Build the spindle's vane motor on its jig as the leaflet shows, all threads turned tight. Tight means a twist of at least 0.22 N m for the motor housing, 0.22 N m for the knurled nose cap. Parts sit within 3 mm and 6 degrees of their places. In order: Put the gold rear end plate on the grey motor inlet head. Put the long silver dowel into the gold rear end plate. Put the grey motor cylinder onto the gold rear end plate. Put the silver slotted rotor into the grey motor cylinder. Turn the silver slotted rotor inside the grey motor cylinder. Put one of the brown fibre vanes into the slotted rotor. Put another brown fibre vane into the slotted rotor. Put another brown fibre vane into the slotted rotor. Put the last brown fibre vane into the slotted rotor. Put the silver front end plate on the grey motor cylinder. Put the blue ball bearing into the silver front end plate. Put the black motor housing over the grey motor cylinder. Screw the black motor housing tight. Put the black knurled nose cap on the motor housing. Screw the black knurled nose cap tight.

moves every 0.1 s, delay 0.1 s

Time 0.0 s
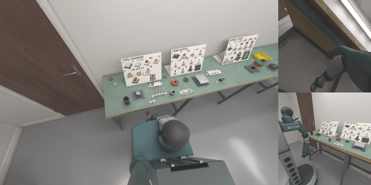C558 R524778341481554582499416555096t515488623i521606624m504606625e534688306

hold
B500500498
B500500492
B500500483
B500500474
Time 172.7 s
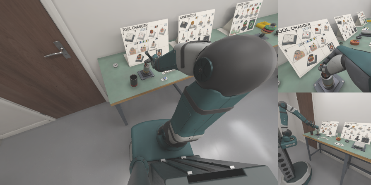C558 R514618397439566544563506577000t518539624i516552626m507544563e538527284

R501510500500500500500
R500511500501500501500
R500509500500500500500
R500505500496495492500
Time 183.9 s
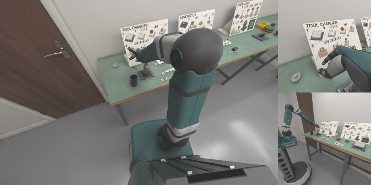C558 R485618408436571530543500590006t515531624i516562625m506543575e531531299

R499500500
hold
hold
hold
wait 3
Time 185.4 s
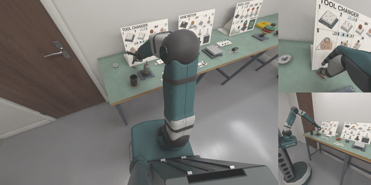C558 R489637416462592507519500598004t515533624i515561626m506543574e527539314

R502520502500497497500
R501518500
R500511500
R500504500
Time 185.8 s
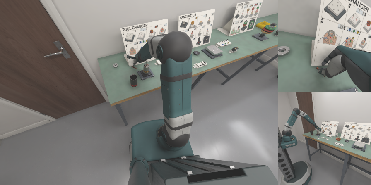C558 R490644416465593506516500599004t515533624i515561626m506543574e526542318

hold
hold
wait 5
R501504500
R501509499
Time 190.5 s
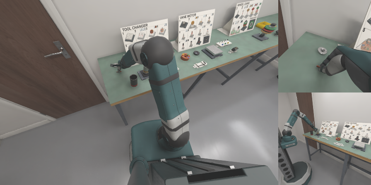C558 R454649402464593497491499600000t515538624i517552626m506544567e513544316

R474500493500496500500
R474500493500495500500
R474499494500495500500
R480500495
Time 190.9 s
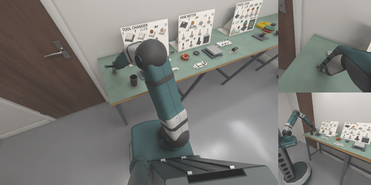C558 R444649399465593495485499599000t515538624i517552626m506544567e509546316

R487501496500498501500
R494501498
hold
R499500500
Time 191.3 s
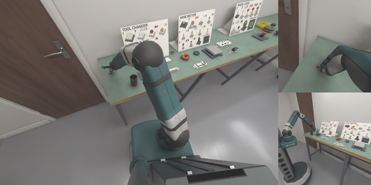C558 R440649398464593494483499599000t515538624i517552626m506544567e507547316

hold
hold
Rt502506499i500497499
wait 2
Rt501504498i500498499
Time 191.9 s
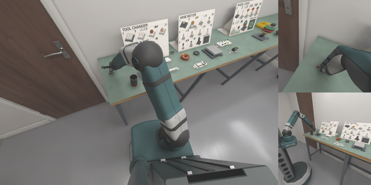C558 R439649398464593494483499599000t516538625i517551626m506544567e507547316

Rt500501500i500499500
Rt500499500i500501501
Rt500498500i499504501
Rt500496499i499506500
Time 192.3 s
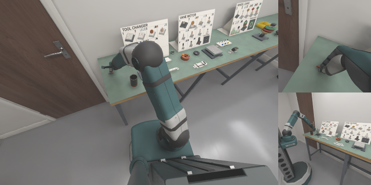C558 R439649398464593494483499599000t515536625i517552626m506544567e507547316

Rt500492499i499512500m500499503
Rt500497500i499508500m500499505
Rm500500505
R500500500500501501500m500500502
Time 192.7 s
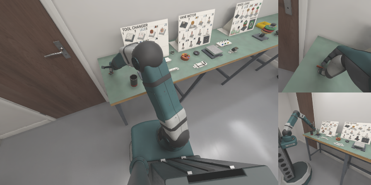C558 R439649398464593494483499599007t515531624i516561626m507543570e507547316

R501500499499506506500m500500502
R503501499498512512500
R504501499499514516500
R503501499499514517500
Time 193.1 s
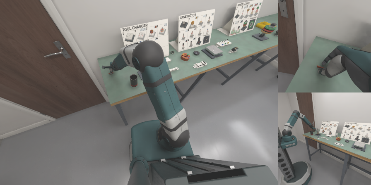C558 R440649398453588498494500600006t515532625i515562626m507543574e508547316

R503502498500513518500
R503503498501512519500
R503504498502511519500
R503504499502509518500
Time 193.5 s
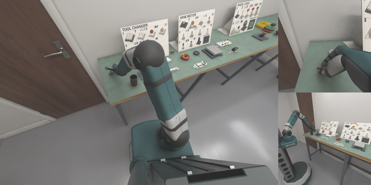C558 R440649398435575507511500599006t515532625i515562626m507543574e508547316

R502503499502506512500
R501503500i500499499
hold
hold
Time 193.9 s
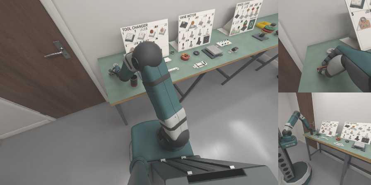C558 R440650398424563515520500598006t516532625i515562626m507543574e507549318

Rt498500499
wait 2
Ri500501501
Rt499502500i500499500
Rt499505499i500496499m500500497
Rt500506499i501494498
Rt500506498i501494498m500500497
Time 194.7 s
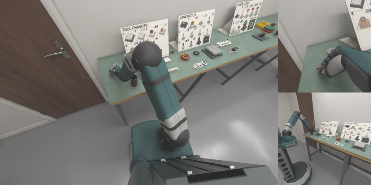C558 R440650398424563515520500598000t517535623i516557624m507544572e506549318

R499500500t499505499m500500497
Rm500500497
R500499500t499499501i500501501m500500497
Rt499498501i499502501m500500497
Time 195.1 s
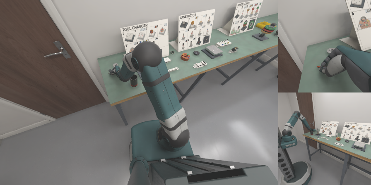C558 R440650398424563515519500598000t516539623i517555623m507544569e506549318

Ri500501501
Rt499500500m499500500
Rt499501500i500499500m500500501
Rt500502499i500498499
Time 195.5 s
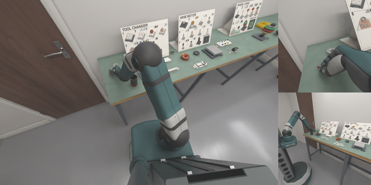C558 R440650398424563515519500598000t516538624i516556625m506544567e507549318

Rt500503499i500497499m500500499
Rt500503499
Rt499500500i500500501
Rm500500501
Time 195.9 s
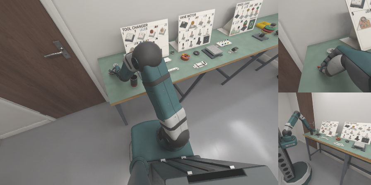C558 R440650398424563515519500598000t516539623i516555624m506544566e507549318

R500499500i500499500
Rt500501500
hold
hold
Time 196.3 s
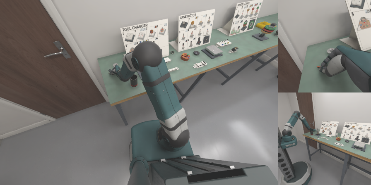C558 R440650398424563515519500598000t515539623i516555625m506544567e507548318

Rt500503499i500497499
Rt500507498i501494497m500500499
Ri501493497m500501498
Rt501507498m500500497
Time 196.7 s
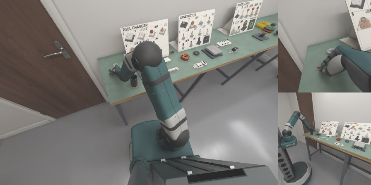C558 R440650398424563515519500598000t515540623i517553624m506544566e507548318

Rm500500497
Rm500501498
R500499500500499499500
R499498501499496492500t501505498i501495498
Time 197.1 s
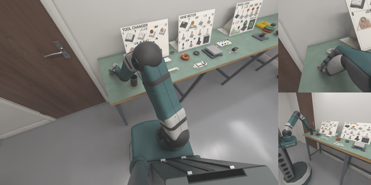C558 R440650398424563515519500598000t515540623i517553624m507545564e507548318

R499497503498493485500
R498497503498491482500m500500499
R498496503498489482500i501495499
R498497503499488482500t501504499i501497499
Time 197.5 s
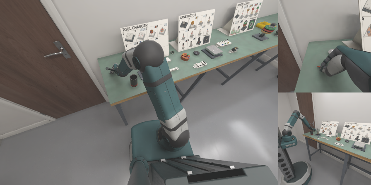C558 R440649398439579505507499600000t515540623i517554624m507545563e508547316

R498497504500487482500i500496499
R498498504501486483500
R497498503501486484500t500501500i500499500
R497499503502485485500m500499502
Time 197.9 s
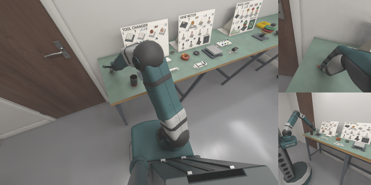C558 R440649400461592495487499599000t516543622i517551624m507545562e507547317

R497499503503485486500
R497499503504484487500
R496499503504483487500t500502499i500498499m500500501
R496500502505483488500t500503499i500497499
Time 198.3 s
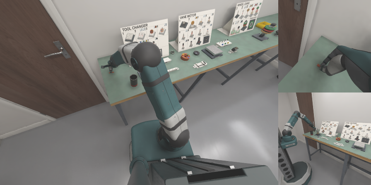C558 R439649401482598493464500593000t516541623i517552624m507544564e505550318

R496500502505483489500t499500502i499500502m500499510
R496499501506483489500
R496499501507483490500t500502501i500497500
R496500501508483490500t501505499i501493498
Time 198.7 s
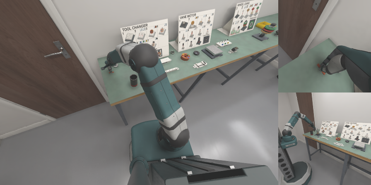C558 R438649402499600500442499582000t515540625i516553626m507543574e504551319

R497500501507485491500i501494498m500500497
R498500500504491495500
hold
Rt501505498m500500498
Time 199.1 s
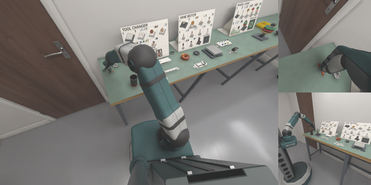C558 R438649402506600507431500572000t515540625i517551626m507543571e503552319

R500500500500500500500m500500498
R501498500500501500500t500502498i500498499
R502493500499502501500t500492500i499509501m500500501
R506490499497506503500t500481500i498522501m500500504
R511490497495512506500t500479500i499523500m500500505
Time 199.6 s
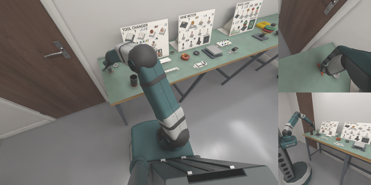C558 R439646402505600505434500575004t515533625i516561626m507543571e504550318

R515492496493517509500m500500502
R515492496493518510500m500500501
R516492496494518510500
R516492496494518511500
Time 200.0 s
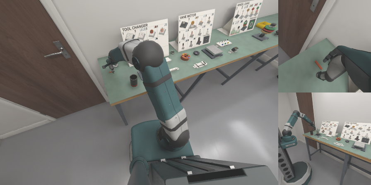C558 R443643400493600497452499588026t515519624i515576626m507543574e507547316

R517493496495518511500i500499500
R517493495496517511500
R514494496497514509500
R508496498
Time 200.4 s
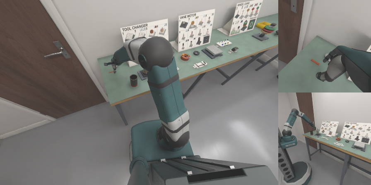C558 R449640398475597494475500597026t515518624i515575626m507543574e512542312

R502500500499502501500
hold
R500500500
Ri500502500
Rt500493501i499509501
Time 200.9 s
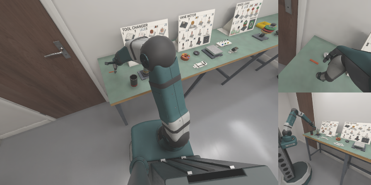C558 R450640398473596494479500598026t515518624i515575626m507543574e513541311

Rt500482502i499520501
Rt500475499i500522499
Rt501478497i501519496
Ri501511497
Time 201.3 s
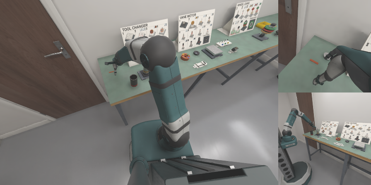C558 R450640397473596494479500598058t515497625i515597626m507543574e513541311

hold
hold
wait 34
R496503503500499500500t500516501i500484501
R491506506t500518499i500482499
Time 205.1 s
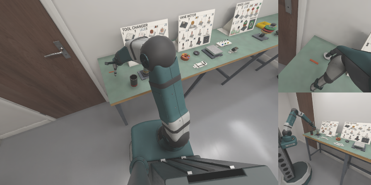C558 R450640398473596494479500598070t515489623i515605624m507543574e513541312

R488507508500498499500t500515495i500486495
R488507508501498499500t500512488i501487483
R489507507501498500500t500510485i501489485
R489507507t501512488i501490490
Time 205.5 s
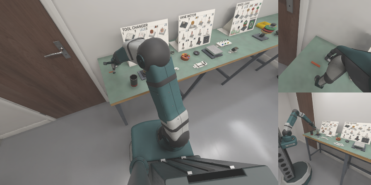C558 R446642400474596493476500597039t516509618i516583618m507543574e510544315

R490508507500499500500t501512494i501490498
R492508506500499499500t501510498i501489500
R496509503t500503499i500500499
R498508501t500502499i500498499m500500499
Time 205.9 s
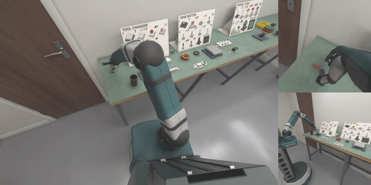C558 R442646403475597493475500597016t517524607i517567608m507543574e507549319

R500506499t500504500i500497500m499500500
Rt500498500i501496500
Rt500502499i501492498m500500498
Rt500501500i500499500m500500501
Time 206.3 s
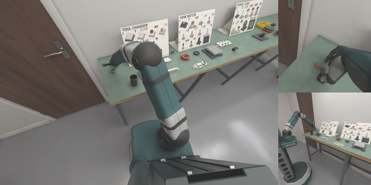C558 R442648403475597493474500597014t517525606i518565607m506543574e507549319

Rt500504499i500498499m500501500
Rt501503500i500502501m500501502
Ri500498500m500501500
Ri500501501m500500501
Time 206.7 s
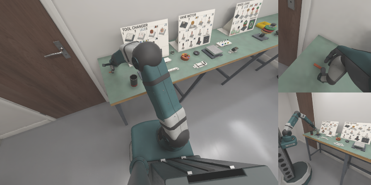C558 R442648403475597493474500597010t517529606i518563607m506544574e507549319

hold
hold
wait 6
R500504500
R500508500
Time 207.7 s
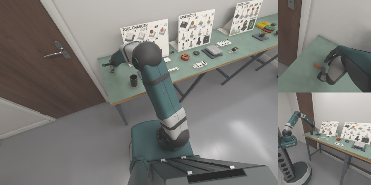C558 R442648403475597493474500597009t518530606i518564608m506544574e507549319

R500510500
R500510500
hold
R500502500
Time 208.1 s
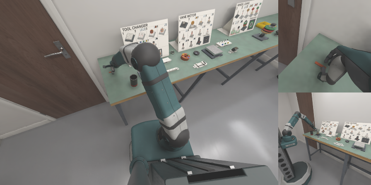C558 R442653403475597493474500597009t518530606i518564608m506544574e506551320

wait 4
R500500500
hold
hold
R500501500
R500503500
R500504500
R499504500
